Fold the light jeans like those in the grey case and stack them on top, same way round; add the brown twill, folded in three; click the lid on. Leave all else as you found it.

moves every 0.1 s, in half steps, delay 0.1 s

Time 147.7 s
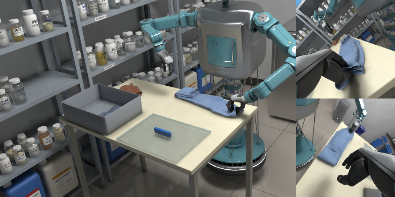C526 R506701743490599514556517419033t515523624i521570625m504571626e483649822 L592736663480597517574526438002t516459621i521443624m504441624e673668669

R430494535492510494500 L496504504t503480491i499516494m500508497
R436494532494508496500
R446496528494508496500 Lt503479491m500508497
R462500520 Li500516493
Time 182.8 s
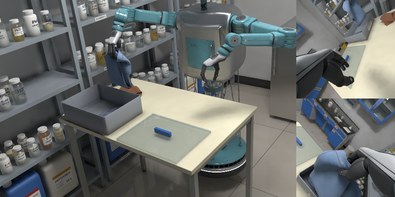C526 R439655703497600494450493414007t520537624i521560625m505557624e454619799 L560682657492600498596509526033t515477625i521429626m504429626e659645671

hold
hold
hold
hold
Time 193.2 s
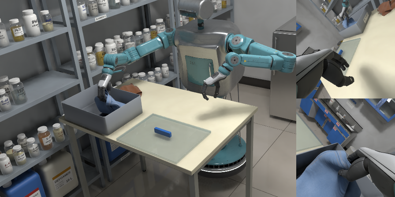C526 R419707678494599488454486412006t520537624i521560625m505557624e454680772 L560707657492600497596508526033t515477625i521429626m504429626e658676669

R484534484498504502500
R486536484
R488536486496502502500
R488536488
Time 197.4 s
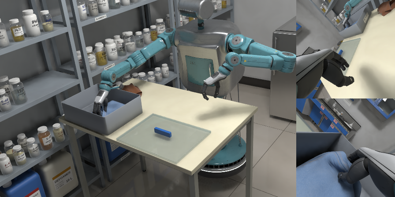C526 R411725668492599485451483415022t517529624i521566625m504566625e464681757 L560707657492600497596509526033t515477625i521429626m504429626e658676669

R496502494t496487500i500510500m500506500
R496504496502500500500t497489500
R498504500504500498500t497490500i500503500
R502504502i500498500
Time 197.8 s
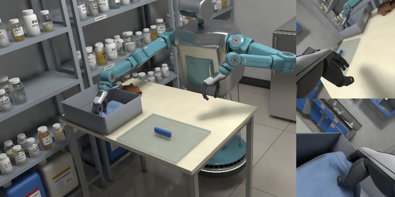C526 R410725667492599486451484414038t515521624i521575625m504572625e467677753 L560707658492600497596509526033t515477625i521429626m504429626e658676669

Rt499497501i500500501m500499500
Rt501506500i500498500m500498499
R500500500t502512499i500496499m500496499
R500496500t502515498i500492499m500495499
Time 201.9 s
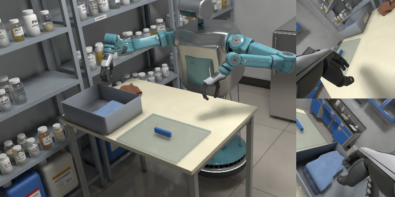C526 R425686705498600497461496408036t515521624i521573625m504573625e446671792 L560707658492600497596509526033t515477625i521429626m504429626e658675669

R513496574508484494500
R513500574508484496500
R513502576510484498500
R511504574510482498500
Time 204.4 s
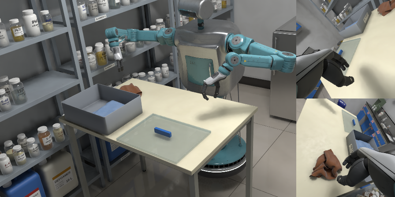C526 R435697771497597522514522404036t515521624i521573625m504573625e457665847 L560708657492600498596508526033t515477625i521429626m504429626e658675669

R518536532488514500500
R520538536488514498500e554460558
R520538536488516498500
R520540534486516500500
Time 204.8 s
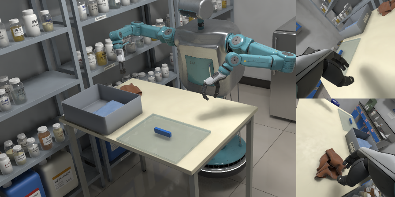C526 R438705777499599515505515401036t515521624i521573625m504573625e467657859 L560707658492600498596509526033t515477625i521429626m504429626e658676669

R520540534486516500500
R520538534486514500500
R518538534488514502500
R516534530490512502500
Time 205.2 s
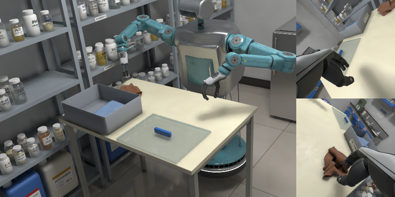C526 R443714784500600505493505400036t515521624i521573625m504573625e479650867 L560707658492600498596509526033t515477625i521429626m504429626e658676669

R512526524492510500500
R508518516494506500500
R506512510498504500500
hold
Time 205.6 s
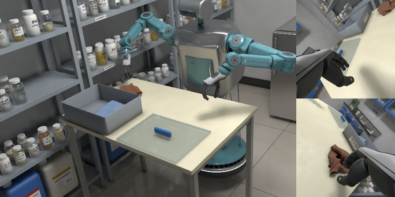C526 R445719789500600499487499401036t515521624i521573625m504573625e484649870 L560707658492600497596509526033t515477625i521429626m504429626e658676669

hold
hold
R500500500498500500500
R500500500496498500500
R500500502492496502500i500499500
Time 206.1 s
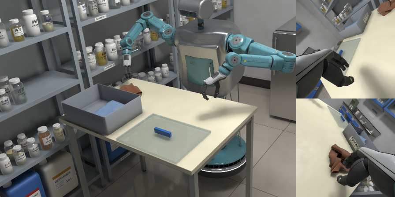C526 R445719789500600499486499401036t515521624i521573625m504573625e484649870 L560707657492600497596508526033t515477625i521429626m504429626e658676669

R500500502490496502500t500501500i500498500m500499500
R500502502486494502500t500503500
R500502502482492502500t500501500m500498500
R500504504480490502500t500502500i500498500m500499500
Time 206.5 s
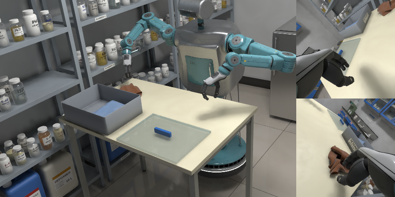C526 R445719789499600491490491401034t515522624i521571625m504572625e486651871 L560707658492600497596509526033t515477625i521429626m504429626e658676669

R500504504480490502500t501506499i500495499m500498499
R500506504482492502500t500500501i500499500m501500500
R500506502482492502500t500503500i500498500m500498500
R500508502482490500500t500499501i500501501m500499501
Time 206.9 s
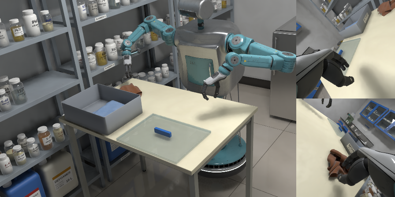C526 R445720789499597477496477403028t516526624i521568625m504570625e489658874 L560707658492600498596509526033t515477625i521429626m504429626e658676669

R500510502480490500500t500502500i500499500
R500512502480492500500t500507499i500495499m500498500
R500514502482492500500t499500500i500499500m500499500
R502520502482490500500t500499500m500498500
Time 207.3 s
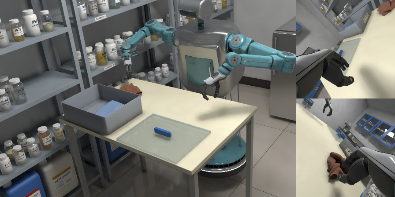C526 R445722789501592462503462408023t515529624i521566625m504569625e491668875 L560707658492600497596509526033t515477625i521429626m504429626e658676669

R502524502484492498500m500499500e502544498
R500528500488494498500e500544496
R500530496e498532496
R502530490e492520494
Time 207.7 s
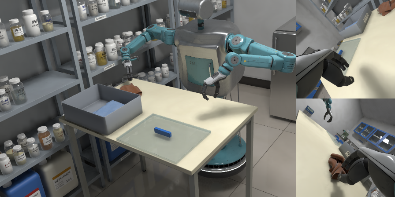C526 R446726789504588453507453412026t515526624i521567625m504568625e491675875 L560708658492600497596508526033t515477625i521429626m504429626e658676669

R502528486e488508494
R502524486
R500518490
R500510494
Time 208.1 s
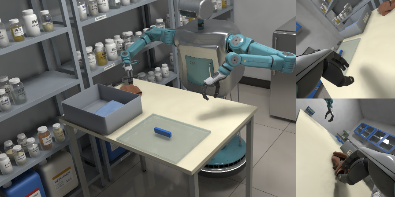C526 R446732786504588453508452412026t515526624i521567625m504568625e489677873 L560707657492600497596508526033t515477625i521429626m504429626e658676669

R500506496
hold
hold
R500500500
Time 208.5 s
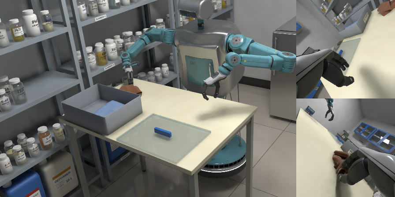C526 R446734785504588453508453412026t515526624i521567625m504568625e488678873 L560707658492600497596508526033t515477625i521429626m504429626e658676669

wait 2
R500502498
R500502494t500502500i500498500m500498500
R502502492t500503499i500497499
R502502494t500501500i500498500
Rt500503500i500498500
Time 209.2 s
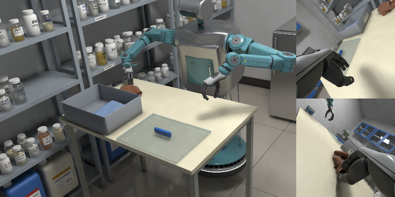C526 R446734784504588453508453412022t515528624i521565625m504566625e487678873 L560707657492600497596508526033t515477625i521429626m504429626e658676669

Rt500506499i500496499m500498499
Rt501512497i499492498m500496498
Rt501515496i499490497m500494498
Rt501515495i499490497m500494498
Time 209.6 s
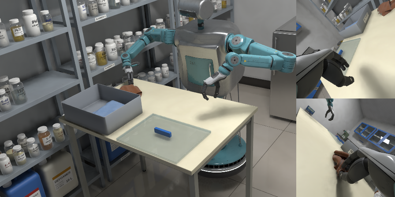C526 R446734784504588453508453412010t516536622i521560624m504563624e487678873 L560707658492600497596508526033t515477625i521429626m504429626e658676669

Rt501514495i500490497m500494499
Rt501514494i500490496m500494498
Rt502516493i500488496m500494499
Rt502517493i499487495m500495499
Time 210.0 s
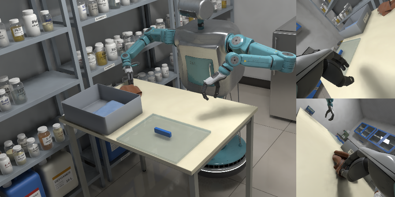C526 R446734784504588453508453412000t516543620i521555623m504556622e487678873 L560707658492600497596508526033t515477625i521429626m504429626e658676669

Rt502516493i499486495m500496499
Rt502517492i499485494m501496499
Rt503518492i499484494m501495499
hold
Rt503519491m500495498
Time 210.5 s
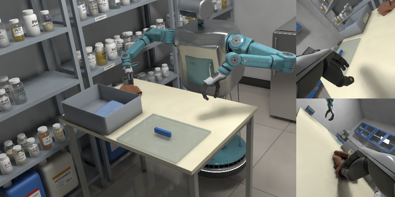C526 R446734784504588453508453412000t515544621i521554624m505553623e487678873 L560707658492600497596508526033t515477625i521429626m504429626e658676669

Rt503520491i499483493m500494498
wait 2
Rt504520490i503482492m500493497
Rt504520490
hold
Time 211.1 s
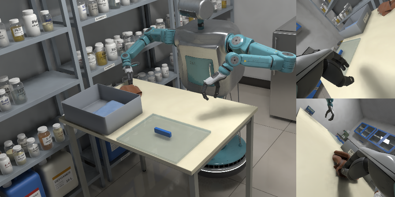C526 R446734784504588453508453412000t515545621i516555625m504552623e487678873 L560707658492600497596508526033t515477625i521429626m504429626e658676669

hold
R500494498i503481491 L498498500i500499500m500499500
R500486496 L498498500500502502500
R498476492504502500500 L496496502500506504500
R496464490506502502500t501521490 L496492502500508504500t500501500
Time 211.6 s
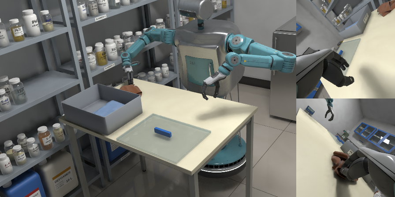C526 R446732783504588453508453412000t518545622i521555625m504549622e487678873 L559707658491600497596509525033t515477625i521429626m504429626e658676669

R496450484508502502500 L492490504498508504500
R496440480510504500500 L490488504498510506500
R498434476512504500500i497480491 L490488506498512508500
R500434476510504500500 L490486506500512508500
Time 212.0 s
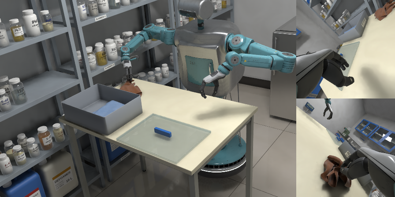C526 R445722780502591459506459409000t519546622i522555625m504549622e486672873 L557705658487599497598513518034t515478625i521428626m504428626e658676669

R500436474510504500500m501496498 L490488506500512508500
R500436472510506500500t500521489 L488488504500512508500
R500438468510506500500 L490488504500512506500
R502440464510506500500 L490486504500512506500t501501500i500499500m500499500
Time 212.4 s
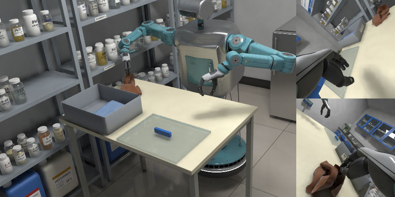C526 R445706774500595467502467405000t519546622i524554625m505548622e482663871 L555702660481598498598519508034t515478625i521428626m504428626e657676668

R504442460508506500500 L490488504500512508500
R506444460508508500500 L490488504500510508500
R508444458510508498500 L490488504500510508500
R508446456510508498500 L488488506500512508500
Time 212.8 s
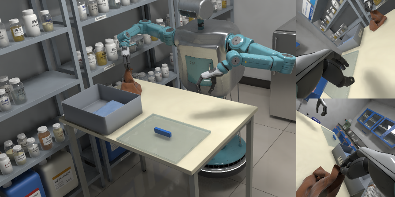C526 R446696767499596473498473404000t519546622i524554625m505548622e477661868 L553699660476597500597524501036t515479625i521428626m504428626e656677668

R510448454508506498500 L488488506500512506500
R514448456506506500500 L490488504500512506500
R516450456506506500500 L490488504502512508500
R518450456504504500500 L490488504502512508500t500501500
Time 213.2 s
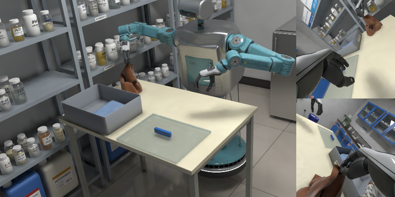C526 R449685758498598479494479402000t519546622i524554625m505548622e468661860 L550697661471596502595529492036t515479625i521427626m504428626e655678667

R520450458504502498500 L490488504500512508500
R522450460502502500500 L490488504500512506500
R526450460 L490488504502512506500
R528452460 L488486504502512508500i500499500m500499500
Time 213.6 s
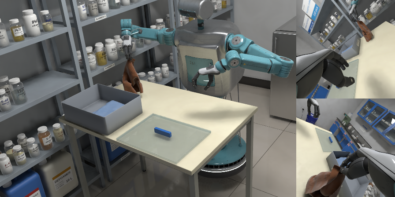C526 R453674749498598482492481402000t519546622i524554625m505548622e457663848 L548694662467594505593534484037t515479625i521427626m504428626e653680666

R530454460 L490488504502510508500
R532454460e469490430 L490488504502510506500
R534456458e474480434 L490488504502512506500
R534458458e479478430 L488488504502512508500t500501500
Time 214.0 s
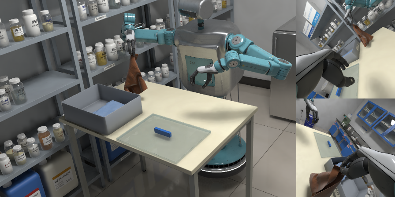C526 R460664741498598481492481402000t519546622i524554625m505548622e450662833 L545691663463592509589539477038t515479625i521427626m504427626e650682665

R534460458e483476428 L488488504502512508500
R536460458 L490488504502512506500
R538462460 L490488504502512506500
R540462460 L490488504504512506500i500499500m500499500
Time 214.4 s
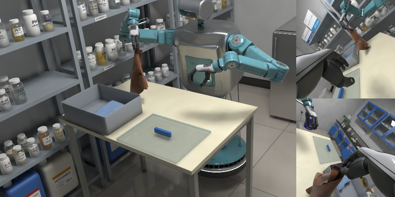C526 R468655732498598482492481402000t519546622i524554625m505548622e446657818 L543689664459590514585543470038t515480625i521427626m504427626e646685663

R542464460 L488488504504512508500
R542466460 L490488504502510506500
R536472466 L492490504502508506500
R528478474 L492492504502508504500
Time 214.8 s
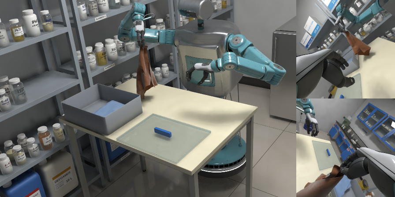C526 R476648724498598482492481402000t519546622i524554625m505548622e446651804 L541686665456588519580548464039t515480625i522426626m504426626e641687662

R518486482 L494496502502506502500
R512492488500500498500 L496496500
hold
R502498500
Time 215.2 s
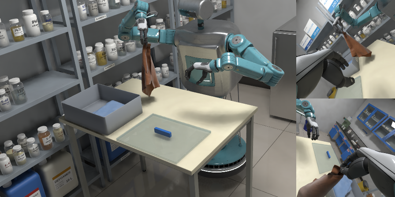C526 R480645720498598482492482402000t519546622i524554625m505548622e447648798 L540685666455587522578550462039t515480625i522426626m504426626e639688661

hold
hold
hold
hold
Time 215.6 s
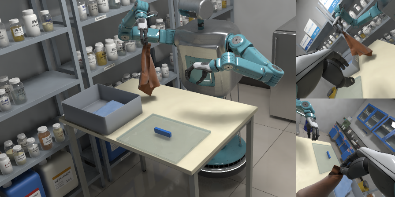C526 R480645720499598481492481402000t519546622i524554625m505548622e447647798 L540685666455587522578550462039t515480625i522426626m504426626e639688661

hold
hold
hold
hold
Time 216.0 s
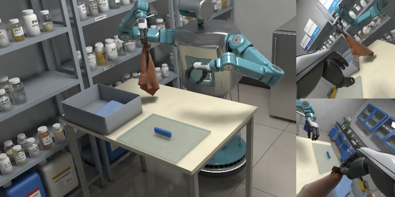C526 R480645720499598481492481402000t519546622i524554625m505548622e447647798 L540685666455587522578550462039t515480625i522426626m504426626e639688661

hold
hold
hold
hold
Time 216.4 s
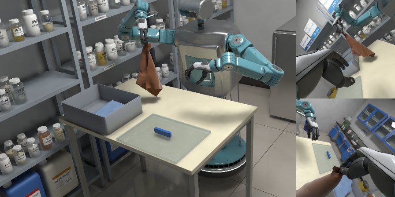C526 R480645720499598481492481402000t519546622i524554625m505548622e447647798 L540685666455587522578550462039t515480625i522426626m504426626e639688661

hold
hold
hold
hold
